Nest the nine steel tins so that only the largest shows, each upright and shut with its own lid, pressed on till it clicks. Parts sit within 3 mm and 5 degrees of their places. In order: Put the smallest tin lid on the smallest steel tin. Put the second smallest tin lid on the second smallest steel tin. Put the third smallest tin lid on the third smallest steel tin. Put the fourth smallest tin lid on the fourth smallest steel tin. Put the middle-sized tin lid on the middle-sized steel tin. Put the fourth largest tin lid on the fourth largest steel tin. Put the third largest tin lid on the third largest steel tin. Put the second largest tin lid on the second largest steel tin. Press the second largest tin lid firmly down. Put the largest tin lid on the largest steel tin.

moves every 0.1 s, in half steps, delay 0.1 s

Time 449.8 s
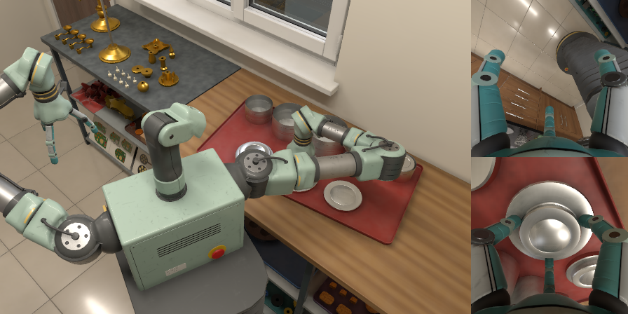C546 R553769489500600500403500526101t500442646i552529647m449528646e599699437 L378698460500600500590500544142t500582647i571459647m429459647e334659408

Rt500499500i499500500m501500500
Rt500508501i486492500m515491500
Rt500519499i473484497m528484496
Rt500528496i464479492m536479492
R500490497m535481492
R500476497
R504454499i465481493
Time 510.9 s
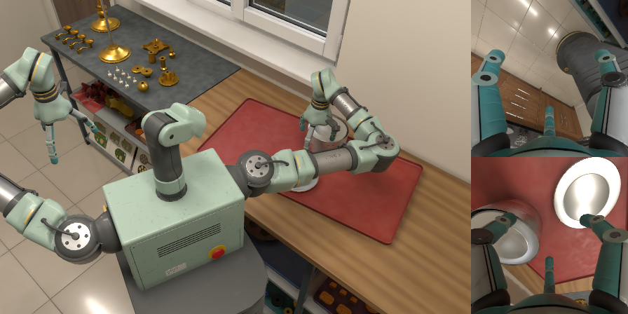C546 R568746510500600500400500500105t500436647i551530647m450529646e596699447 L378698460500600500590500544142t500582647i571459647m429459647e334659408

R519486526t500504500i496497500m504497500
R519486526t500504500i496497500m504497500
R519484526t500504500i496497500m504497500
R519484526t500505500i495498500m505498500
R521486525t500505500i495498500m505498500
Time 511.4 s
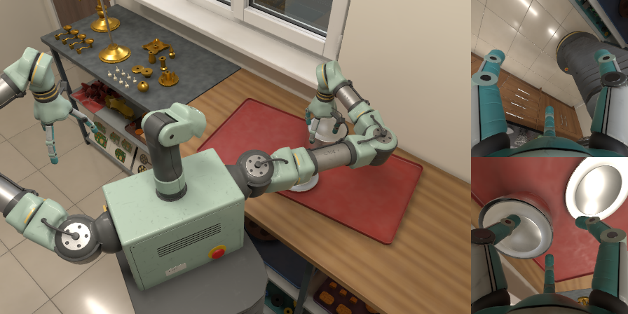C546 R573744516500600500400500500091t500442647i546526647m456525646e595697451 L378698460500600500590500544142t500582647i571459647m429459647e334659408

R519486526t500504500i495498500m505498500
R519488526t500504500i496497500m504497500
R518488525t500504500i496497500m504497500
R519490523t500505500i496497500m504497500
R516490520t500505500i496498500m504498500
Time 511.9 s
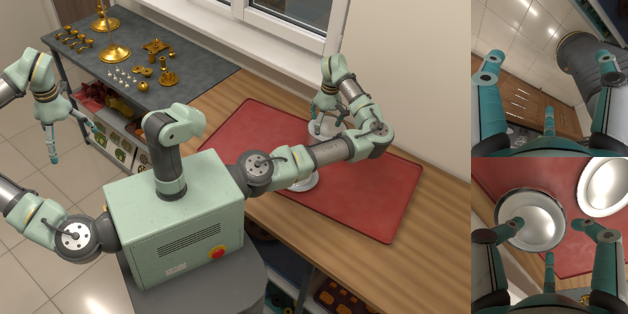C546 R578742523500600500400500500078t500449647i540523647m462522647e593695455 L378698460500600500590500544142t500582647i571459647m429459647e334659408

R515492519t500505500i496498500m504498500
R511494517t500505500i496498500m504498500
R511494514t500505500i496498500m504498500
R510498513t500505500i496498500m504498500
R508498509t500505500i496498500m504498500
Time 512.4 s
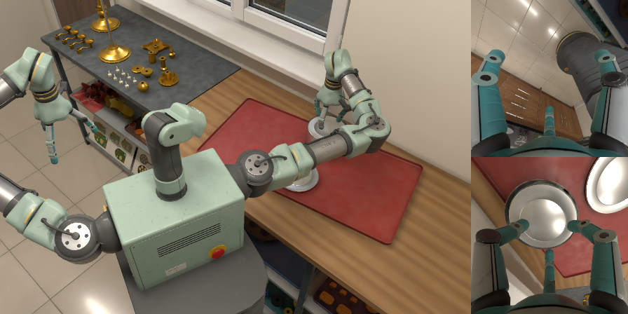C546 R581741527500600500400500500064t500456647i534520647m467519647e592694459 L378698460500600500590500544142t500582647i571459647m429459647e334659408

R504502504t500505500i496497500m504497500
R501504501t500505500i496497500m504497500
R500510500t500506500i496497500m504497500
R499516499t500506500i495498500m504498500
R500520497t500506500i495498500m504498500
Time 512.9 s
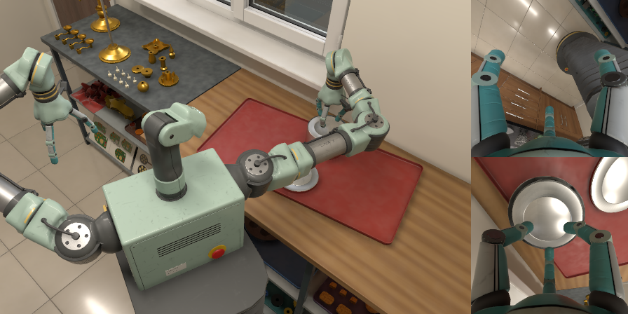C546 R582743529500600500400500500050t500464647i529516647m473515647e592694459 L378698460500600500590500544142t500582647i571459647m429459647e334659408

R500520497t500506500i495498500m504498500
R500518497t500506500i496497500m504498500
R500514497t500506500i496497500m504498500
R499512496t500506500i496497500m504498500
R499510496t500506500i495498500m504498500
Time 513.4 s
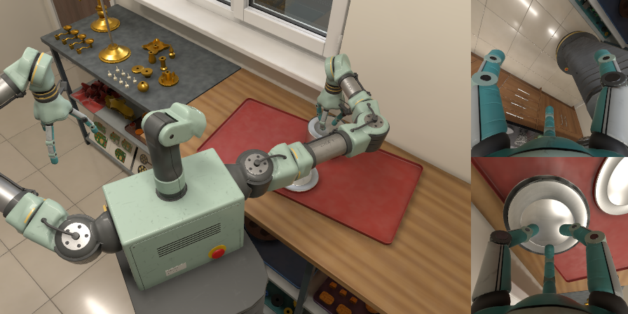C546 R582748529500600500400500500035t500473647i522513647m478512647e592694459 L378698460500600500590500544142t500582647i571459647m429459647e334659408

R499512499t500506500i495498500m504498500
R499514499t500506500i495498500m504498500
R499516499t500506500i496497500m504497500
R500520497i495497500m504497500
R503522494t500507499m504497500
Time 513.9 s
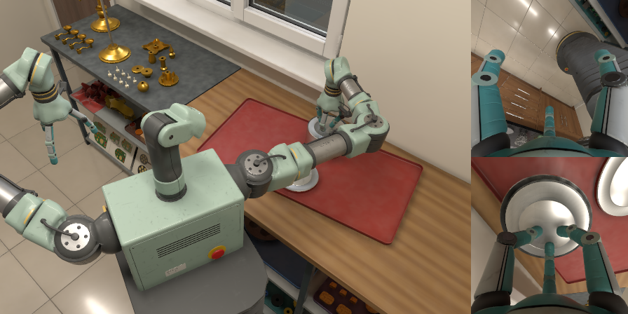C546 R582749529500600501400500500024t500479647i518511647m484509647e592694459 L378698459500600500590500543142t500582647i571459647m429459647e334659408

R506522494t500507499i495497500m505498500
R509522492t500508499i495497500m505498500
R510522490m505498500
R512522489t500507499i495496500m505497500
Rt500507500m505497500
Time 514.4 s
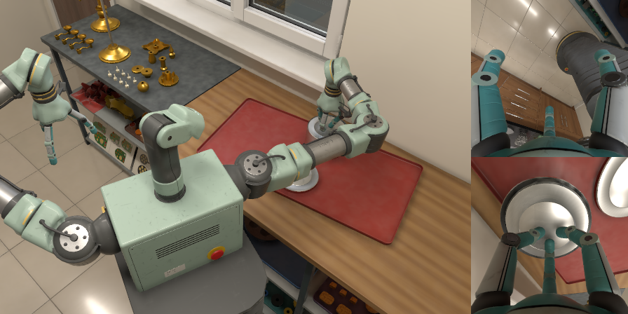C546 R582750528500600501400500500015t500485647i516511647m490506647e592694458 L378698459500600500590500544142t500582647i571459647m429459647e334659408

R510520493t500506500i496495500m505497500
Rt500506499m506497499
Rt500507499i495494499
Rt500507499
hold
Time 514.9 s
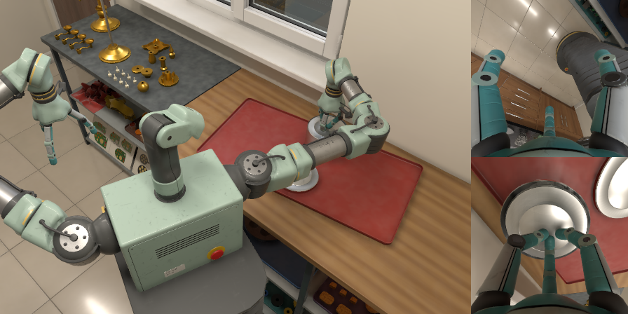C546 R582749527500600501400500500006t500491647i513512647m496503647e592694458 L378698459500600500590500544142t500582647i571459647m429459647e334659408

Ri497494500
R504520496i496496500
hold
R504520493i495496500
R504522490
Ri495496499e500510494
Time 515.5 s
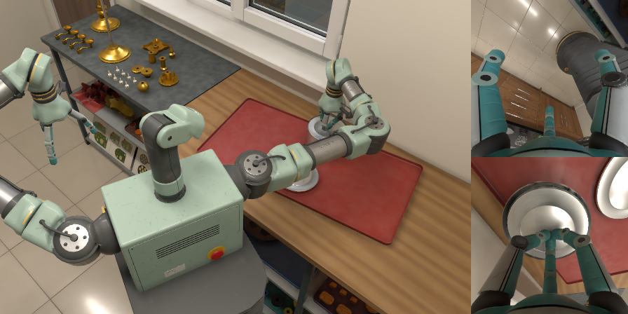C546 R583749527500600501400500500000t500493647i509506647m495505647e593694457 L378698459500600500590500544142t500582647i571459647m429459647e334659408

Rt500506497i494496496m506495496
Rt500515491i483490488m518489487
Rt500523485i473484478m527483477
R504520493t500525483i471483475m529481473
Ri472484476m529481474
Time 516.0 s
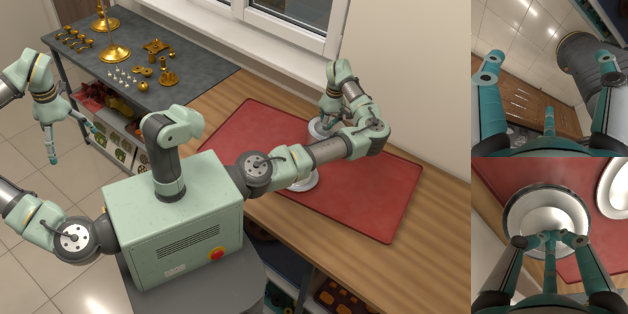C546 R583750527500600501400500500000t500495646i507504646m496504646e593695457 L378698459500600500590500544142t500582647i571459647m429459647e335659408

hold
Rm528481475
R506518492
R509518492
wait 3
R509518492
R512518492
hold
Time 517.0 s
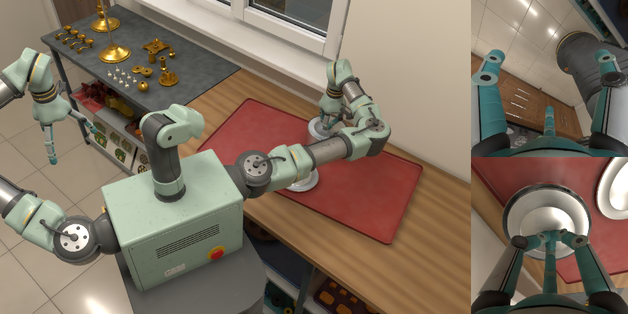C546 R583750527500600502400500500000t500495646i506504646m496505646e593696456 L378698459500600500590500544142t500582647i571459647m429459647e334659408

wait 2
R510518488
R509518486
R507518485
R509518486
hold
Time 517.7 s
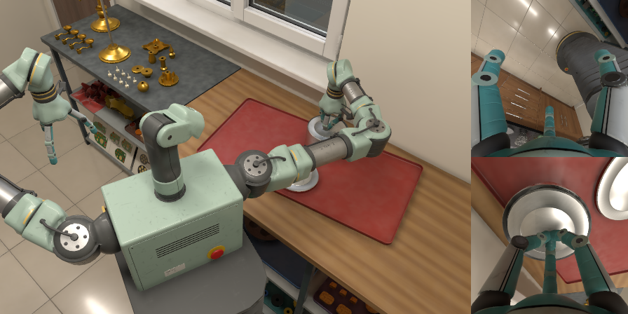C546 R583750527500600502400500499000t500495646i506504646m496504646e593696456 L378698460500600500590500544142t500582647i571459647m429459647e334659408

hold
R514518489
R519518493
R519518493
Rt500523485
hold
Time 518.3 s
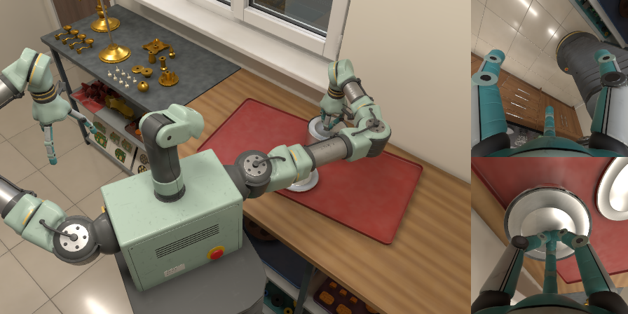C546 R584750527499600502400499500000t500496646i507504646m497506646e593696456 L377698459500600500590500544142t500582647i571459647m429459647e334659408

hold
R497518503
R484518512m528480475
R483518514
R486518511
hold
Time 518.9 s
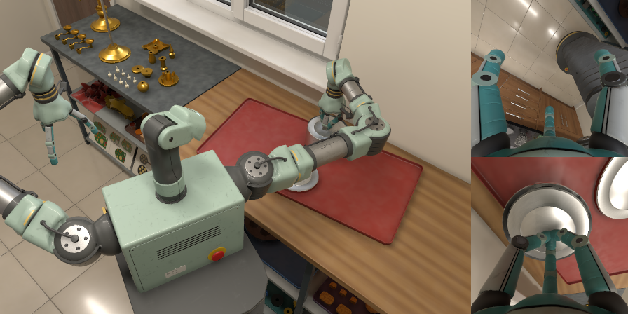C546 R583750527500600501400500501000t500496646i507504646m497505646e592695458 L378698459500600500590500543142t500582647i571459647m429459647e335659409

hold
hold
hold
hold
R509518492
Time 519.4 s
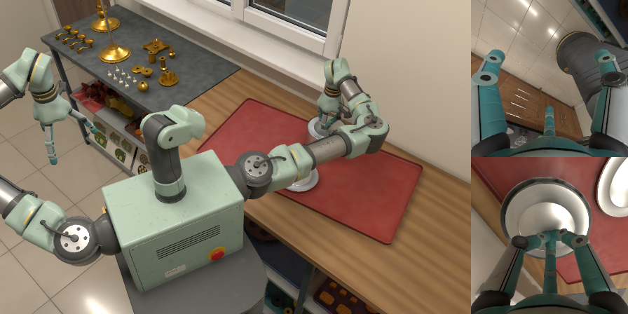C546 R582750528501600501400501501000t500495646i507503646m497505646e592695459 L378698459500600500590500544142t500582647i571459647m429459647e335659408

R517518483
R517518483
R515518483
hold
hold
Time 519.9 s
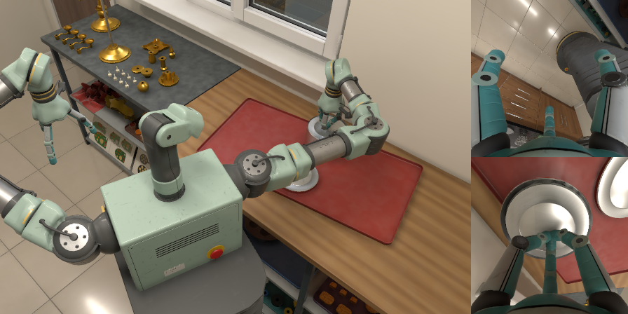C546 R582750528500600502400500499000t500496646i507504646m496505646e593695457 L377698460500600500590500544142t500582647i571459647m429459647e334659408

hold
hold
hold
R504524504
R498530516
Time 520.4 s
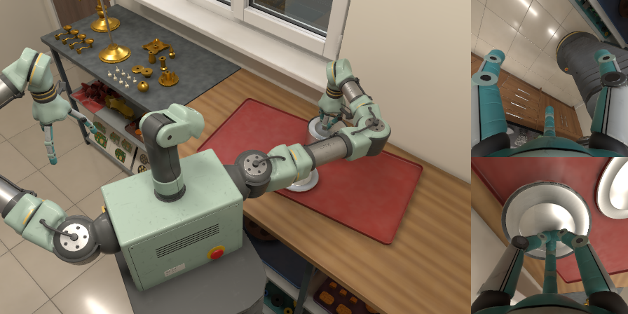C546 R583750527500600502400500500000t500496646i507504646m497505646e593695457 L378698459500600500590500544142t500582647i571459647m429459647e334659408

R497530517
hold
hold
hold
hold
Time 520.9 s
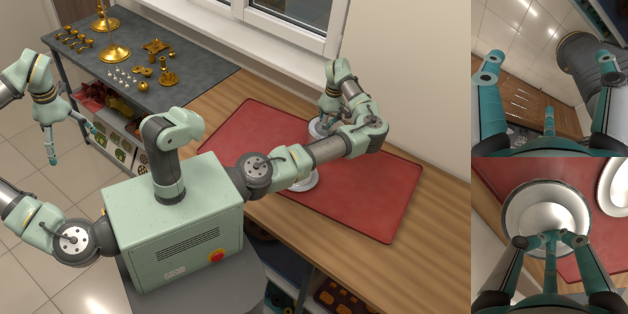C546 R582750529500600501400500501000t500496646i507503646m497505646e592694460 L378698459500600500590500543142t500582647i571459647m429459647e335659409

hold
hold
R504528502
R504524499
R504512496
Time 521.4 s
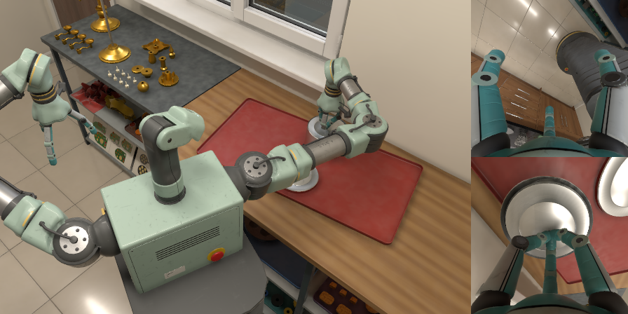C546 R582750529500600501400500501000t500496646i507503646m497505646e592694460 L378698459500600500590500544142t500582647i571459647m429459647e335659408

R504496496
R503482497
R503470497t500523484
R500470494
hold
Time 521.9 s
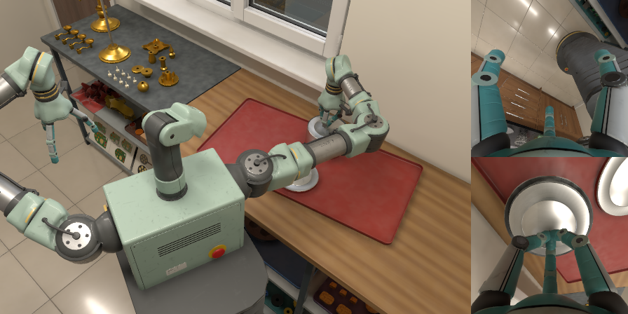C546 R583747529500600500400500500000t500495646i507503646m497505646e592694459 L378698460500600500590500544142t500582647i571459647m429459647e334659408

hold
hold
hold
hold
Rt500518489i478488484m522485482
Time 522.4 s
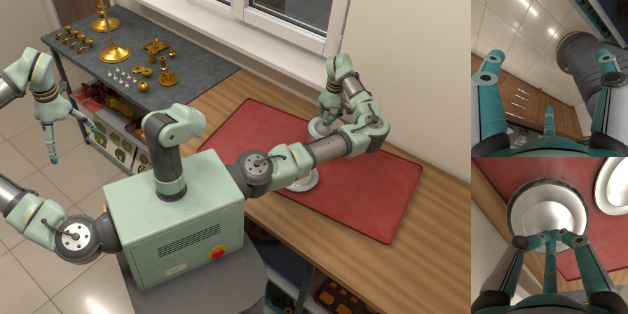C546 R583746529500600500400500500000t500495646i507503646m497505646e592694459 L378698460500600500590500544142t500582647i571459647m429459647e334659408

R499494496t500509494i486492490m515489489
R499490496t500473507i520511506m480510506
R499488496t500429502i555531504m437535502
R499486499t500416494i569540497m428541497
R499486496
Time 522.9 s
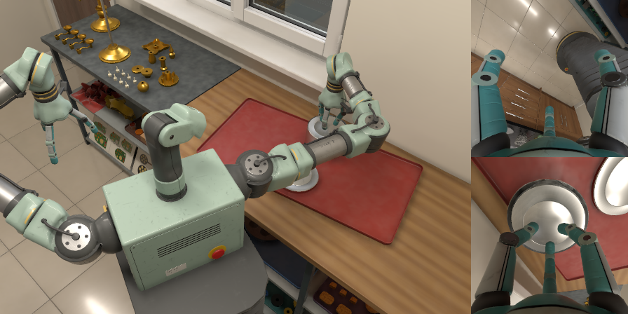C546 R583745528500600500400500500102t500436652i548527653m451530654e592694459 L378698460500600500590500544142t500582647i571459647m429459647e334659408

R496488493t500470489i533520487m468518487
R493490490t500491495i514509492
R490490487m493503495
R489492483
R486494480
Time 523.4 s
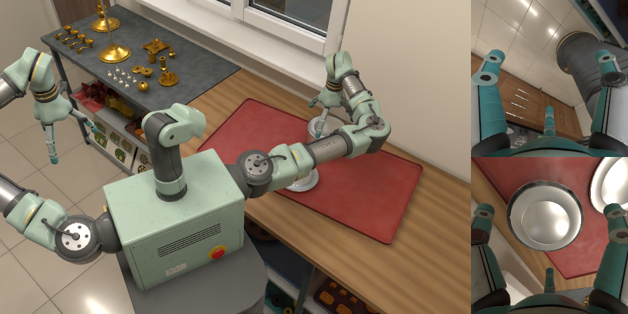C546 R581743527500600501400500500142t500407640i580546641m420547641e593694457 L378698460500600500590500544142t500582647i571459647m429459647e334659408

R485496478t500501500i500500499m500499500
R482496475t500501500
R482498473e502510490
R481500471e505512487
R480500470e505512487
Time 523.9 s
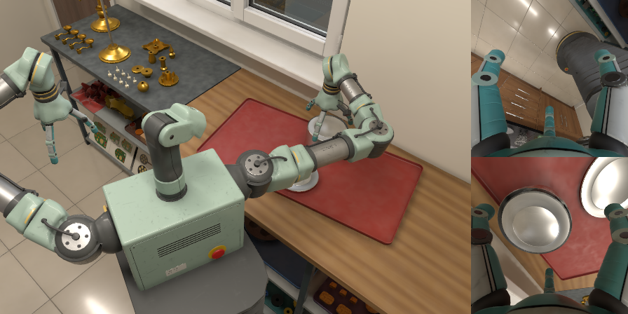C546 R578743522500600500400500500142t500408640i580546640m419546641e594696454 L378698460500600500590500544142t500582647i571459647m429459647e334659408

R478500471
R480502470
R480502470
R480504470
R480504470
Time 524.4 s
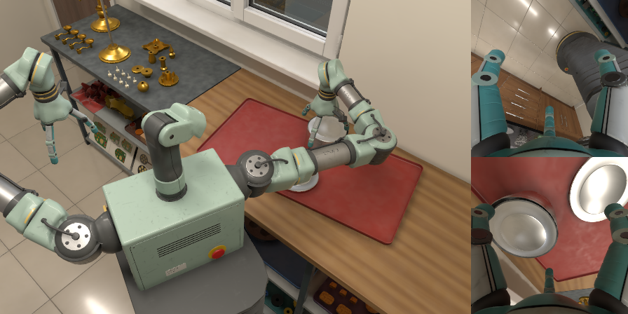C546 R573744515500600501400500500142t500408640i580546640m419546641e596698450 L378698460500600500590500544142t500582647i571459647m429459647e334659408

R480504470
R478504471
R478504471
R480504470
R480504470
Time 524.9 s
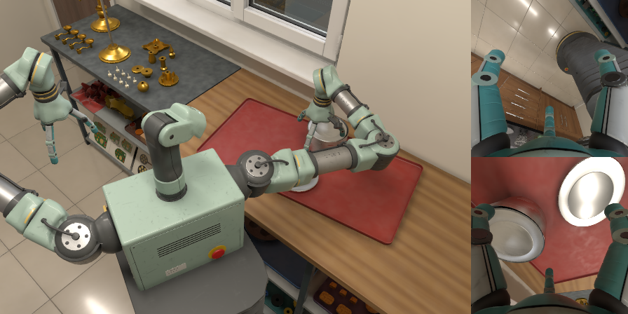C546 R568746509500600501400500500142t500408640i580546640m419546641e597699446 L378698460500600500590500544142t500582647i571459647m429459647e334659408

R480504470
R480504470e502510490
R480504470e500514492
R478506471
R478508471
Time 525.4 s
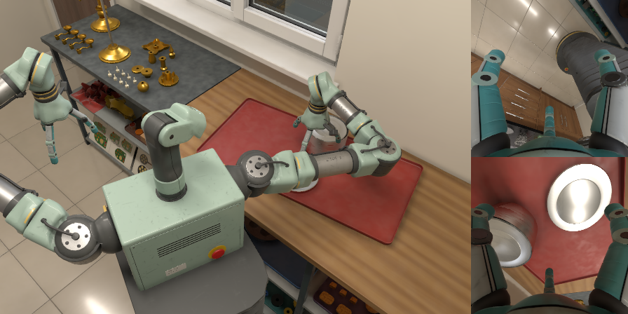C546 R564748503500600501400500500142t500408640i580546640m419546641e597702442 L378698460500600500590500544142t500582647i571459647m429459647e334659408

R481508471
R481508471
R479510473
R479512473
R479512473
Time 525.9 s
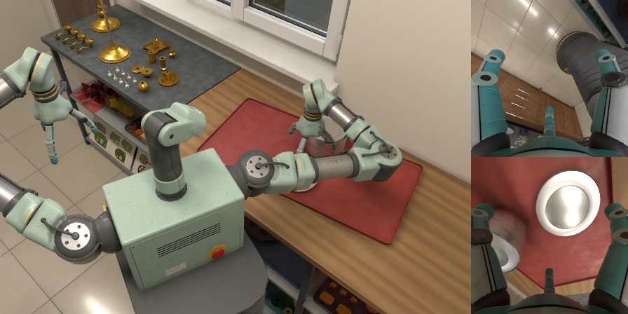C546 R559751497500600501400500500142t500408640i580546640m419546641e598704439 L378698460500600500590500544142t500582647i571459647m429459647e334659408

R482512473
R481514474
R482518475
R484520477
R486520480
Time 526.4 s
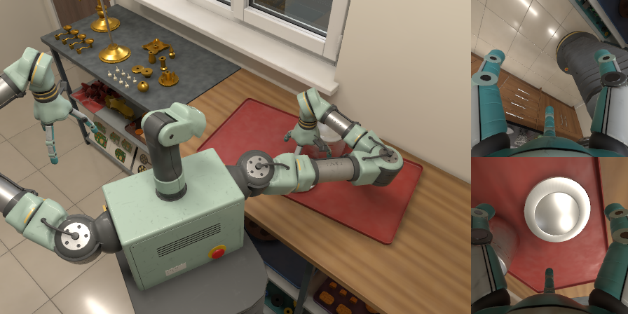C546 R555755492500600500400500500142t500408640i580546640m419546641e598706437 L378698460500600500590500544142t500582647i571459647m429459647e334659408

R489520483
R492520486e499514496
R493520490
R495518491
R496514493
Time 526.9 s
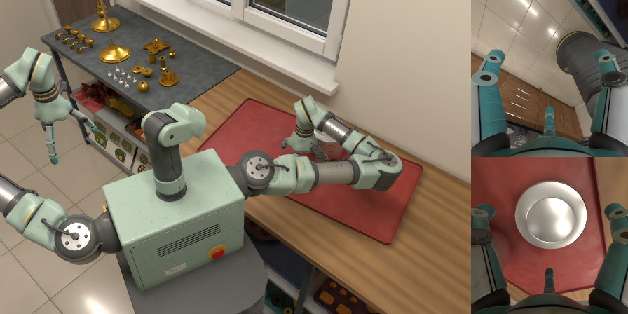C546 R554760490500600500400500500142t500408640i580546640m419546641e598708435 L378698460500600500590500544142t500582647i571459647m429459647e334659408

R497512494
R499510496
R500508497
R500506497
hold
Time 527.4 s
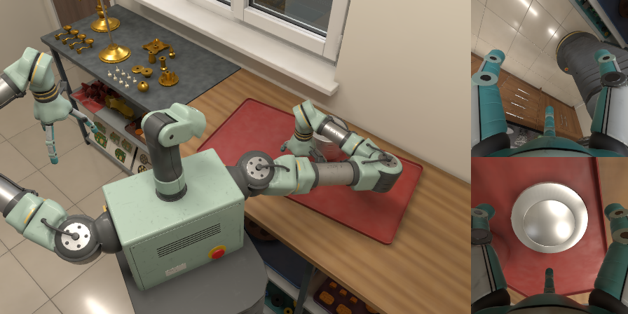C546 R553763489500600500400500500142t500408640i580546640m419546641e598709435 L378698460500600500590500544142t500582647i571459647m429459647e334659408

hold
hold
R499492499t500504502i497499502m506497503
R499488499t500504503i497499503m506497504
R499484499t500504503m506497504
R501482499t500503502i496498503
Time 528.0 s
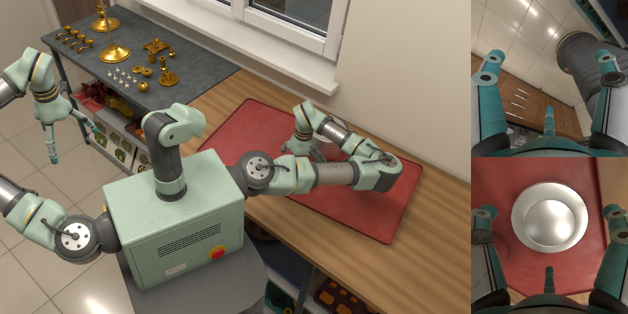C546 R553762489500600500400500500142t500411643i578545642m424544644e598708435 L378698460500600500590500544142t500582647i571459647m429459647e334659408

R501478501t500503502i494497504m505497503
R504476504t500503502i494496504m505497502
R508474509t500503502i495497503m505497502
R511476512t500504502i494496502
R514476517t500504501i494497500m505497500
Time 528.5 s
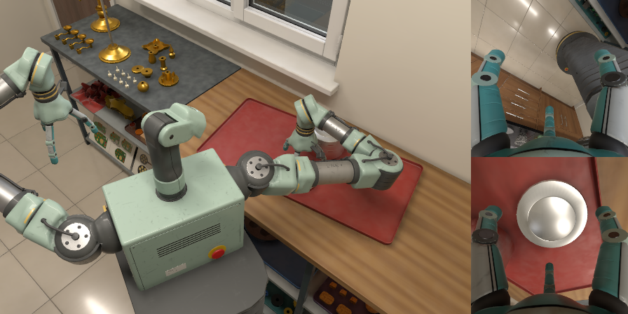C546 R555757491500600500400500500142t500416646i571541646m431540647e598707436 L378698460500600500590500544142t500582647i571459647m429459647e334659408

R515476519t500504501i495497500
R516476523t500504501i496498500m504498500
R516476523t500505500i496497500m504498500
R518478525t500505500i496497500m504498500e495494521
R521480525t500504500i496498500m504498500
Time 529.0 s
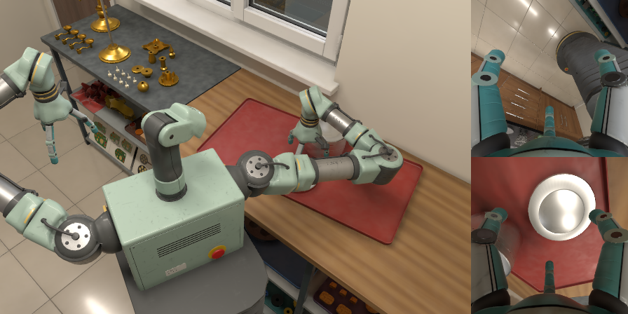C546 R559753496500600500400500500131t500423647i563536647m438536647e598704439 L378698460500600500590500544142t500582647i571459647m429459647e334659408

R519482526t500504500i496498500m504498500
R519482526t500504500i496498500m504498500
R519482526t500504500i496498500m504498500
R519484526500500500500t500504500i496498500m504498500
R519484526t500504500i496498500m504498500
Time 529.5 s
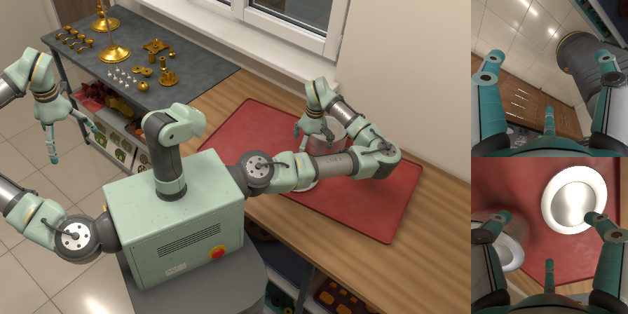C546 R563749503500600500400500500119t500430647i557533647m443533647e597702442 L378698460500600500590500544142t500582647i571459647m429459647e334659408

R521484527t500504500i496498500m504498500
R522484526t500504500i496498500m504497500
R522486526t500504500i496497500m504497500
R519486526t500504500i496497500m504497500
R519484526t500504500i496497500m504498500
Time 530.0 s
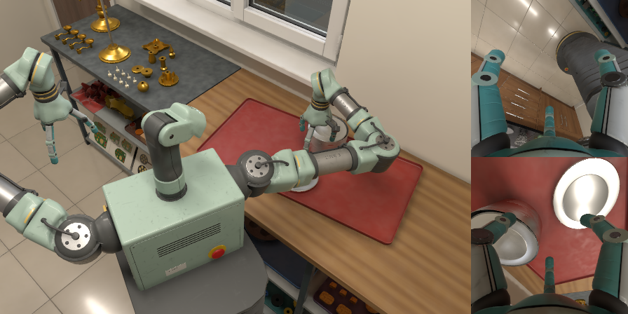C546 R568747509500600500400500500106t500436647i552530647m449530647e597700446 L378698460500600500590500544142t500582647i571459647m429459647e334659408

R519484526t500504500i496498500m504498500
R521484527t500504500i496498500m504498500
R521486527t500504500i496498500m504498500
R521486527t500504500i496498500m504497500
R519486526t500504500i496498500m504497500
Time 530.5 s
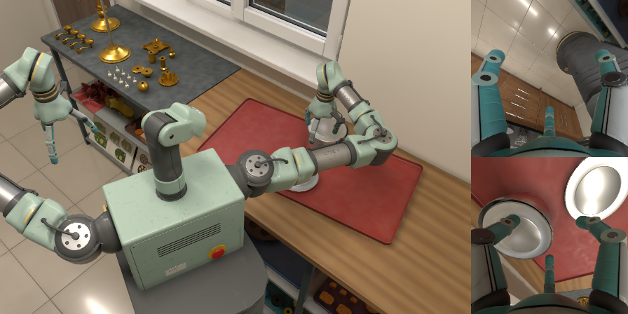C546 R572744516500600500400500500095t500441647i547527647m454527647e596698450 L378698460500600500590500544142t500582647i571459647m429459647e334659408

R521486525t500504500i496498500m504497500
R519486526t500504500i496497500m504498500
R521486527t500504500i496497500m504498500
R519488526t500504500i496497500m504498500
R518488525t500504500i496498500m504498500
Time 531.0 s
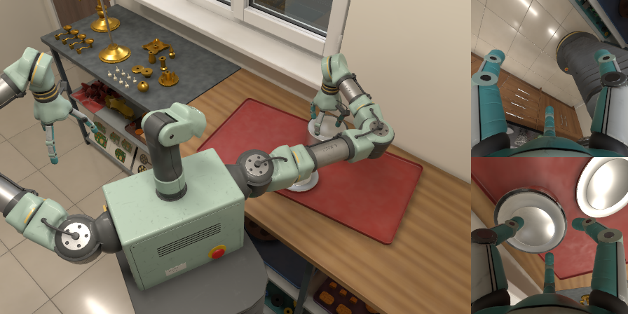C546 R578742523500600500400500500081t500448647i541523647m460523647e594695455 L378698460500600500590500544142t500582647i571459647m429459647e334659408

R518490522t500505500i495498500m504498500
R516492520t500505500i495498500m504498500
R514494517t500505500i496498500m504498500
R511496514t500505500i496497500m504497500
R510498513t500505500i496497500m505497500
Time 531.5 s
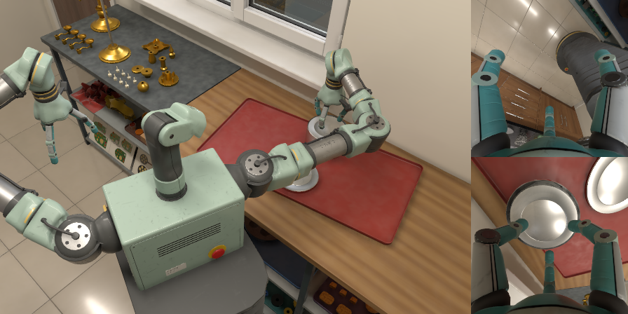C546 R581741528500600500400500500068t500455647i535520647m465520647e592694459 L378698460500600500590500544142t500582647i571459647m429459647e334659408

R508500509t500505500i496497500m505497500
R506502506t500505500i495498500m505498500
R503504503t500505500i495498500m505497500
R500510500t500505500i495498500m505497500
R500516497t500505500i496497500m505497500
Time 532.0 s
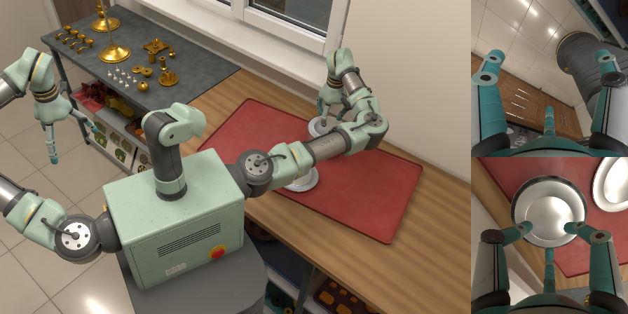C546 R583743530500600500400500500053t500462647i529517647m472516647e591693460 L378698460500600500590500544142t500582647i571459647m429459647e334659408

R499520496t500506500i496497500m505497500
R500520497t500506500i496497500m505497500
R500516497t500506500i496497500m505497500
R500514497t500506500i495498500m505497500
R499512496t500506500i495498500m505497500
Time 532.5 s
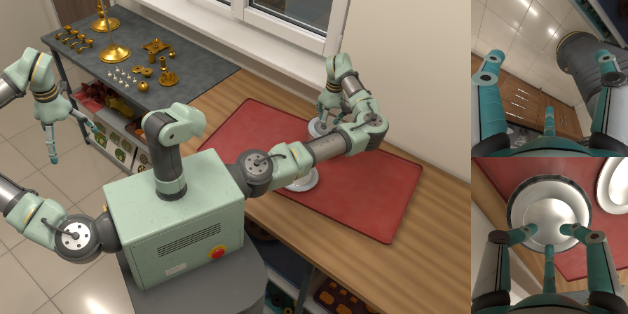C546 R583747530500600500400500500037t500471647i523513647m479512647e592694460 L378698460500600500590500544142t500582647i571459647m429459647e334659408

R499512496t500506500i495498500m505497500
R500512497t500506500i496497500m505497500
R500514497t500506500i496497500m505497500
R499514499t500506500i496497500m505497500
R500520497t500506500i495497500m505497500
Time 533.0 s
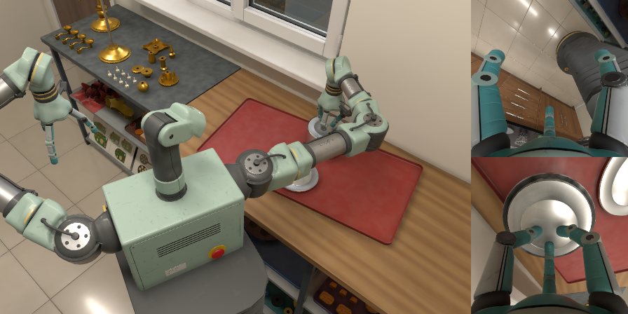C546 R583750530500600501400500500024t500479647i518510647m484509647e592694460 L378698459500600500590500544142t500582647i571459647m429459647e334659408

R502520493t500506499m506497499
R504522490t500507499i494498499m507497499
R506522486497500500500t500507499m506497499
R507520487t500506500i495497500m505498500
R506520486t500506500i496497500m505498500
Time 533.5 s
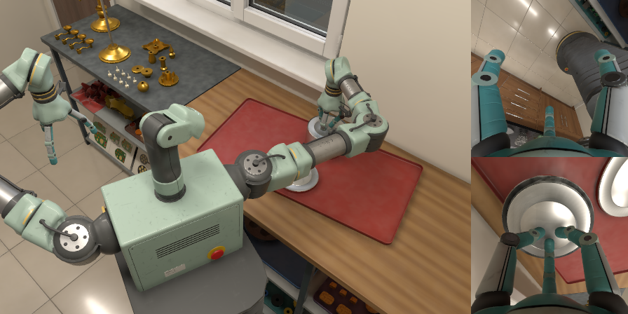C546 R583750529501600501400501500014t500484647i515510647m490505647e592694459 L378698459500600500590500544142t500582647i571459647m429459647e334659408

R506520486t500506500i496496500m505498500
Rt500507500i496496500m506497500
Rt500507499i496496500
Rt500507499i495497500
Rt500509498i495497499
